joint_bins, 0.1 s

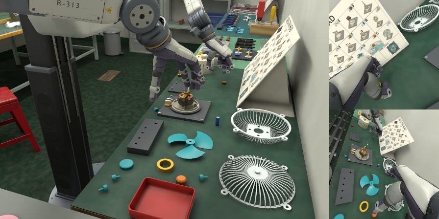R joints 108 75 -118 118 105 -44 -27, 458 -259 193, 0 -1 -100, 49 87 0, 96, tips 15 -12 123, 21 106 124, 4 106 125, -13 107 122, -28 104 102. L joints 82 58 -111 118 33 -52 79, 507 215 69, -2 -3 -100, -99 11 1, 18, tips 17 -24 106, 17 -69 108, 6 -44 74, -10 -40 66, -22 -39 60. Torso joints 730. Base. Camera 628 -820 459, -28 83 -48, 95 32 0

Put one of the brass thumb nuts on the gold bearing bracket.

128 128 128 128 128 128 128 255 128 128 128 128 128 128 128 128 128 128 128 128 128 128 128 131 132 122 119 133 144 111 38 128 127 128 128 128 128 128 128 128 128 128 128 128 128 128 128 128 128 128
